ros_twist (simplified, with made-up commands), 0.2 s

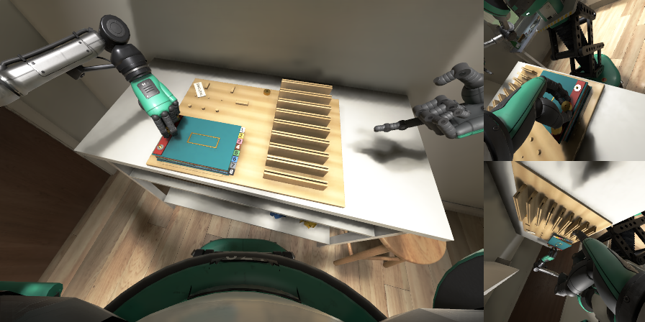R 401 -307 238, 32 91 27, -7 31 -95, 56, tips 17 21 106, 26 143 97, 6 40 64, -10 38 59, -21 38 54. L 447 224 66, -1 0 -100, 74 67 -1, 17, tips 14 -30 124, 24 -62 125, 5 -63 125, -10 -43 56, -22 -42 51. Base. Head 1 52. Camera 131 1 447, 49 2 -87, 2 -100 0

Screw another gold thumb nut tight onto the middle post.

right_twist: {linear: {x: 0.000, y: 0.000, z: 0.000}, angular: {x: 0.00, y: 0.00, z: 0.00}}
right_gripper: {position: 0.056}
right_thumb: {thumb_x: 0.000, thumb_y: 0.000, thumb_z: 0.000}
right_index: {index_x: 0.000, index_y: 0.000, index_z: 0.000}
right_middle: {middle_x: 0.000, middle_y: 0.000, middle_z: 0.000}
right_ring: {ring_x: 0.000, ring_y: 0.000, ring_z: 0.000}
right_little: {little_x: 0.000, little_y: 0.000, little_z: 0.000}
left_twist: {linear: {x: -0.002, y: -0.003, z: 0.005}, angular: {x: 0.03, y: 0.01, z: 0.75}}
left_gripper: {position: 0.020}
left_thumb: {thumb_x: -0.004, thumb_y: 0.016, thumb_z: 0.003}
left_index: {index_x: 0.000, index_y: -0.008, index_z: 0.003}
left_middle: {middle_x: -0.001, middle_y: -0.013, middle_z: 0.003}
left_ring: {ring_x: 0.000, ring_y: 0.000, ring_z: 0.000}
left_little: {little_x: 0.000, little_y: 0.000, little_z: 0.000}
cmd_vel: {linear: {x: 0.000, y: 0.000}, angular: {z: 0.00}}
head: {pan: 0.00, tilt: 0.00}
